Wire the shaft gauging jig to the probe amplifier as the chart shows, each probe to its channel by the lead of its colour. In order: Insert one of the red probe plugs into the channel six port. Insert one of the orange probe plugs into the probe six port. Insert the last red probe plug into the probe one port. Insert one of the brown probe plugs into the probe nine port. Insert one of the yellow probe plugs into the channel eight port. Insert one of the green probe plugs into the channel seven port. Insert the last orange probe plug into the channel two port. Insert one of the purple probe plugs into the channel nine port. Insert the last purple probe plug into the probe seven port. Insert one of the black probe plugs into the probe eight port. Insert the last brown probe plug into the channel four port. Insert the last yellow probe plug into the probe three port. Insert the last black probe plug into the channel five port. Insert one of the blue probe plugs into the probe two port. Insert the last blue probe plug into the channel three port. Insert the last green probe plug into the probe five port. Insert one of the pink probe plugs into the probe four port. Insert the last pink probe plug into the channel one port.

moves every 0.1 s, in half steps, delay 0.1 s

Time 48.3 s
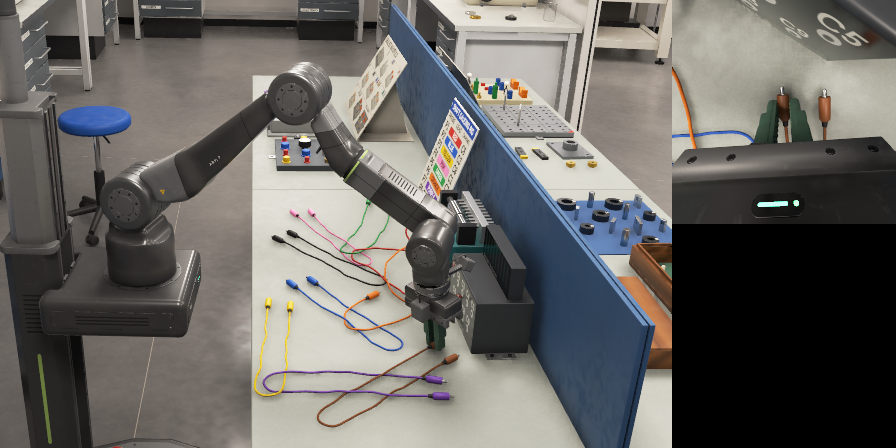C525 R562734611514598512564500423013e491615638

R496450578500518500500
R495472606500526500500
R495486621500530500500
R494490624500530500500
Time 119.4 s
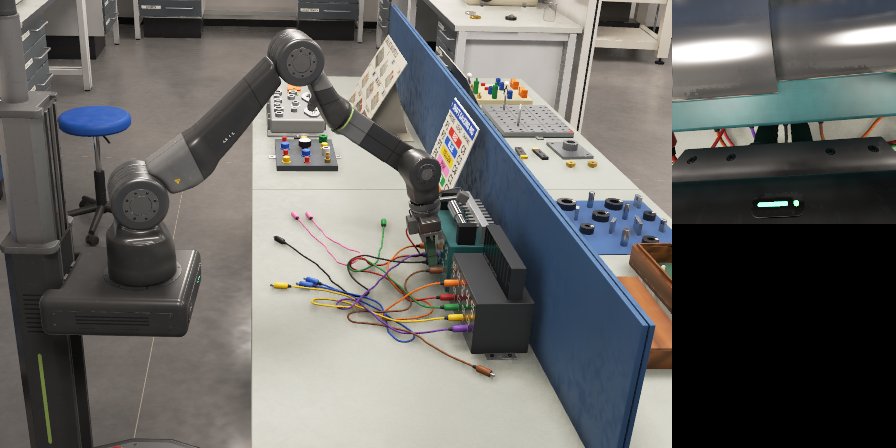C525 R568729692519598501509500400013e487611686

hold
hold
R497496499
R499494498
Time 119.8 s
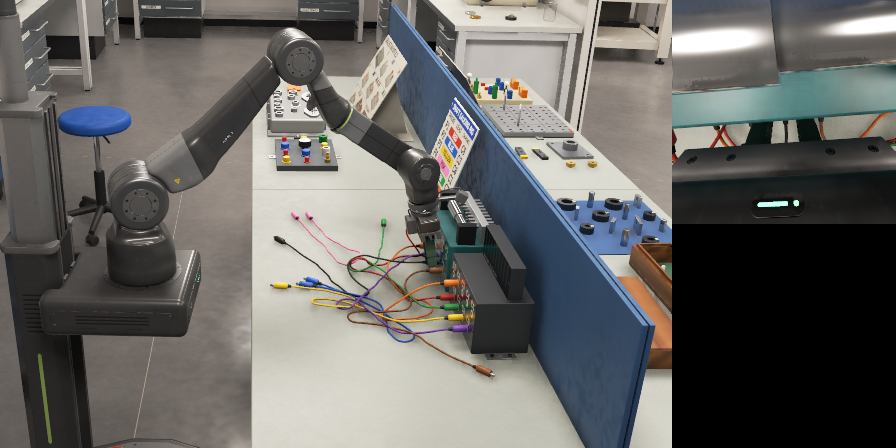C525 R568729692519598501509500400025e487610686

R497484499
R491468489502502499504
R486448466502506499500
R483436435500512500508
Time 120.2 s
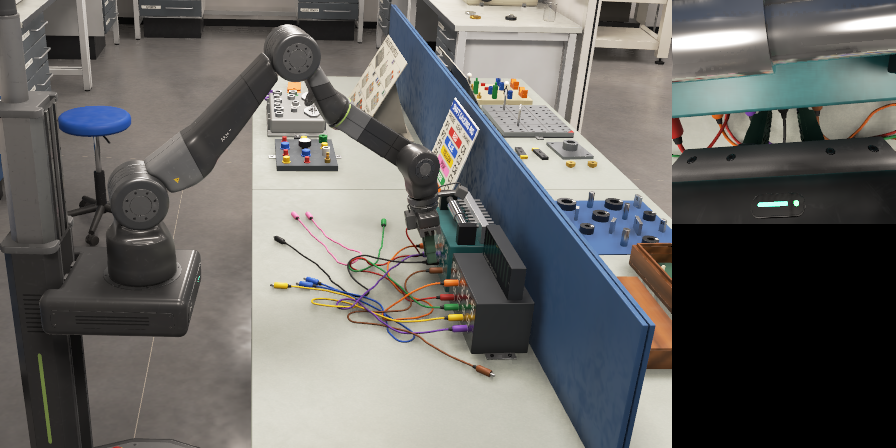C525 R567726691519598502508500400029e485608685

R482440406500518500500
R482450387500522500509
R483456381500524500500
R483458381498524501508
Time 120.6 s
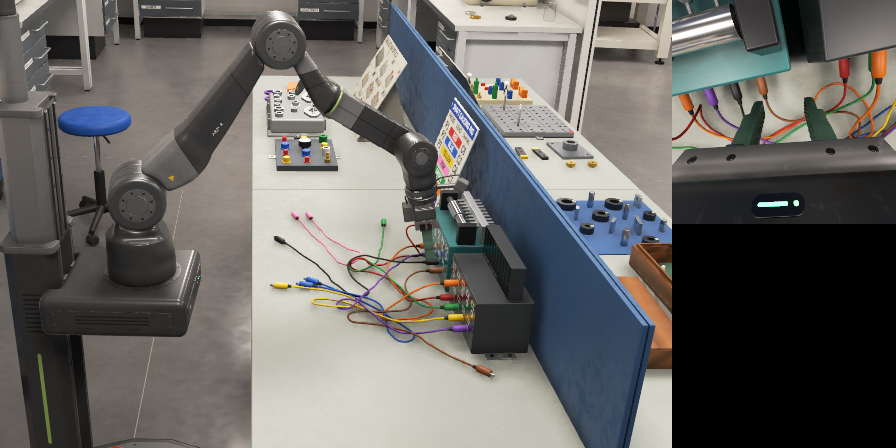C525 R563713670520598499494500400046e479600675

R483458381498524501500
R485458380500524500509
R483458381500524500500
R484456383500524500508
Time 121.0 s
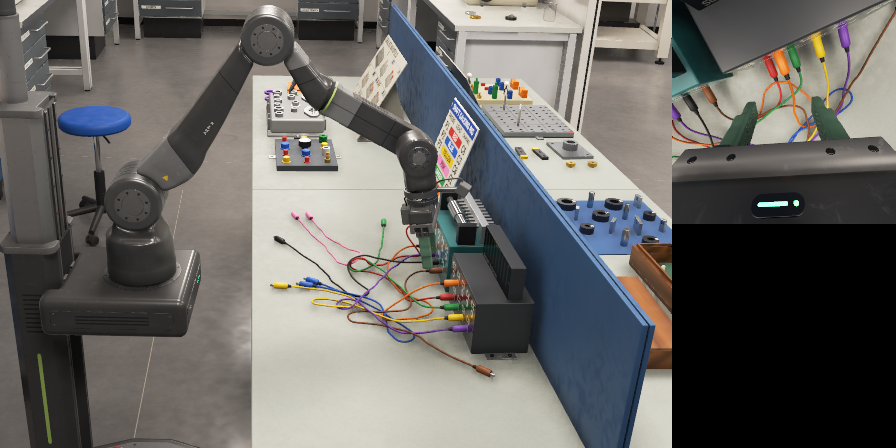C525 R561705648519598496479500402063e475595664

R484456383498524501500
R483458381498524501509
R483458381498524501500
R484460383500524500508
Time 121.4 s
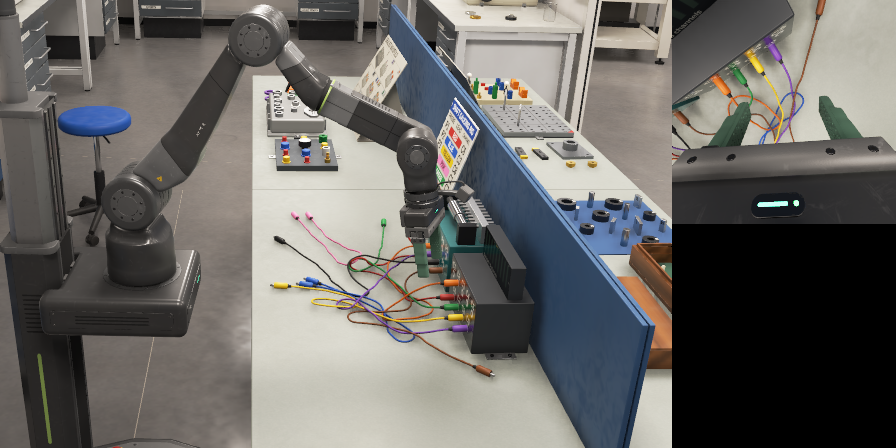C525 R557695619517598493460500408080e471593653

R490468381500524500500
R503494390500522500500
R527538415498518501500
R551576442498514501500
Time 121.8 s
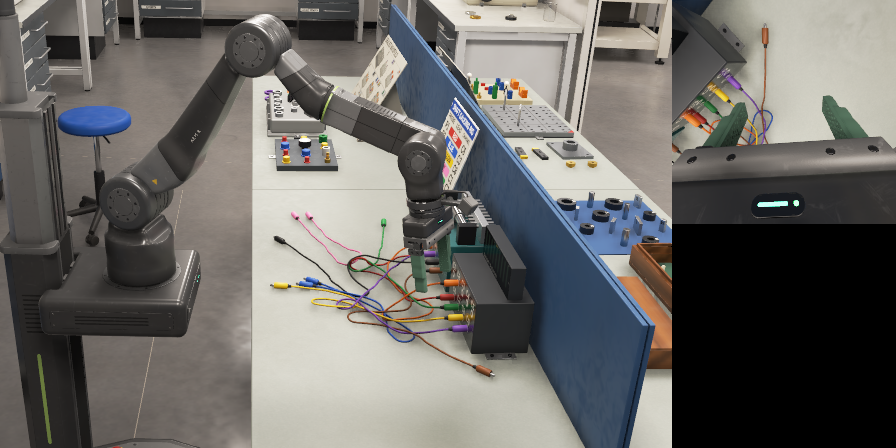C525 R557692595516598491445501416088e472595642

R562598464497508499500
R561600477499506498503
R557596481499506498500
R552584485499504498500
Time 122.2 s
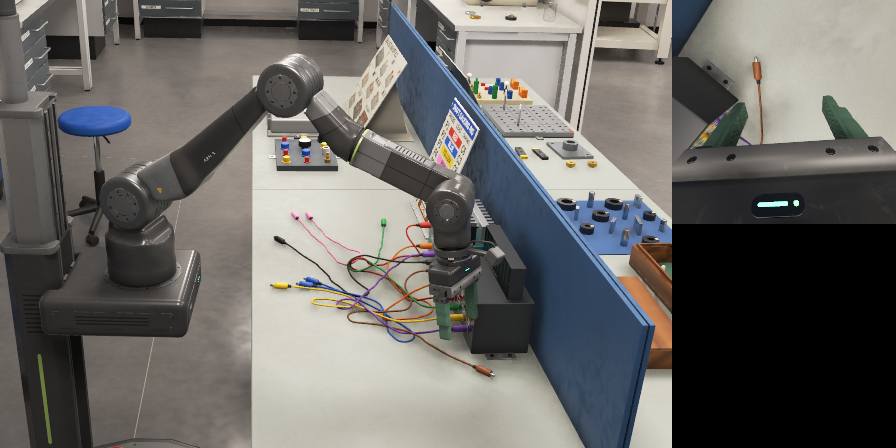C525 R570712587514598489440500420088e487611635

R539564490499504498500
R523538495
R509516499
hold
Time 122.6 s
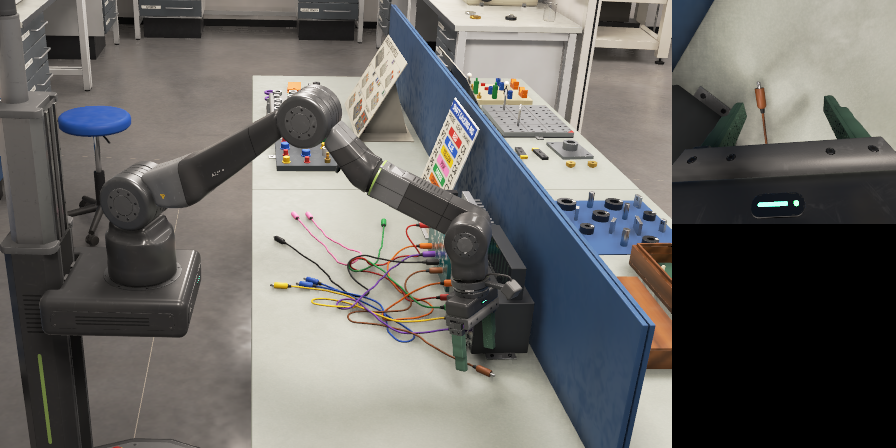C525 R577724584514598488438500422091e496625632

hold
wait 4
R499496503
hold
hold
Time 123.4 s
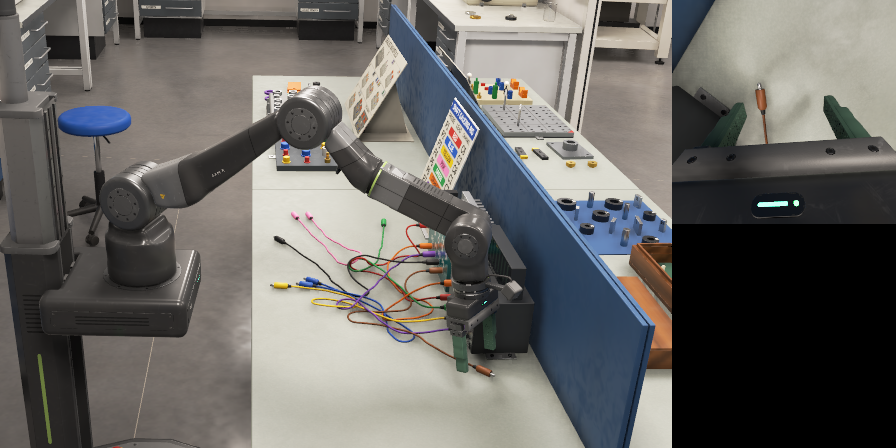C525 R578724585515598488438500422091e496625632

hold
R498504501
R499512503
R499524503
R497532502
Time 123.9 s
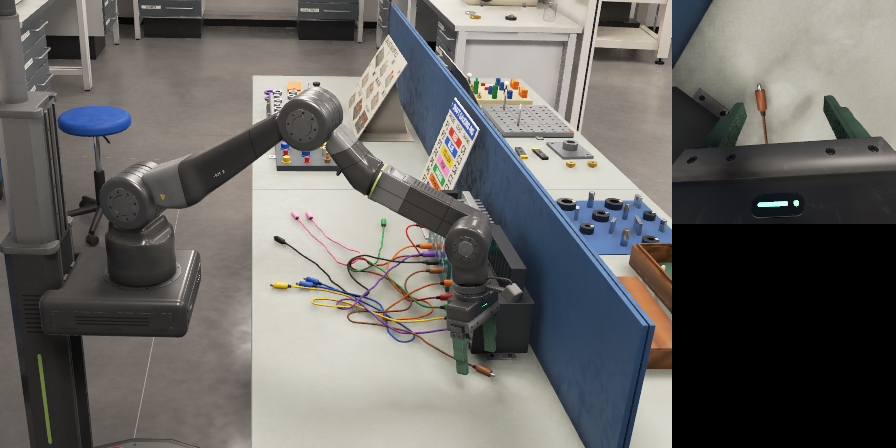C525 R578726585515598488438500422091e497626632

R497536502
R498534501
R498526501
R497516502
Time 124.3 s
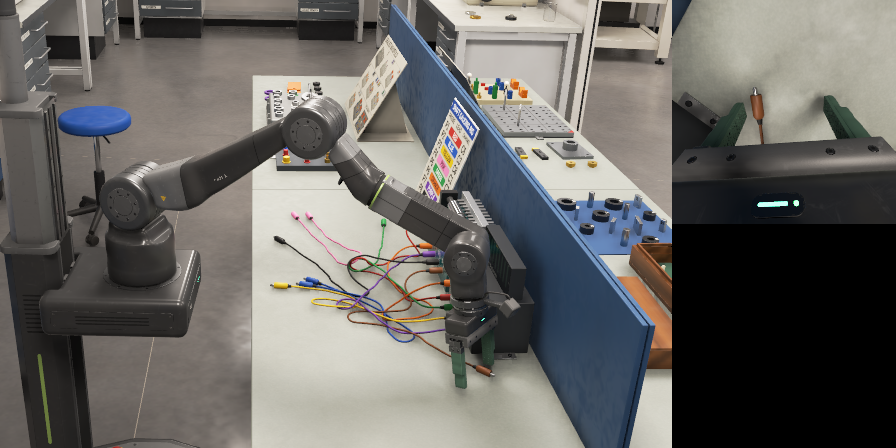C525 R578734585515598488438500422091e499630632

R497506502
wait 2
R499498503500500500460
R499498503500500500460
R498498501500500500460
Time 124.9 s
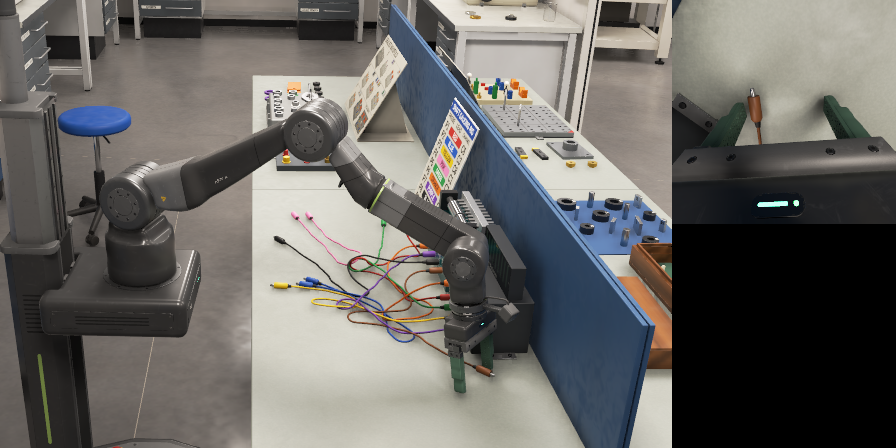C525 R578736585515598488438500422091e499631631

hold
R498498501500500500460
R498498501500500500460
R498498501500500500460
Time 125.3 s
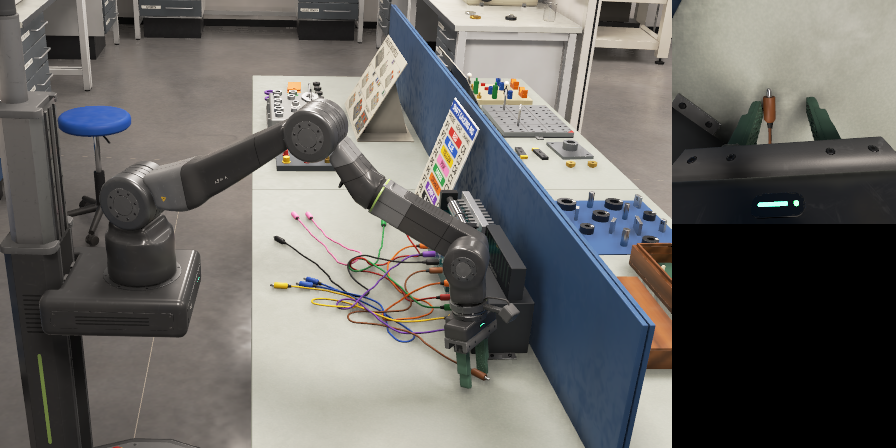C525 R578736585515598489438500422051e499631631

R498498501500500500460
R498498504500500500462
hold
R498496501
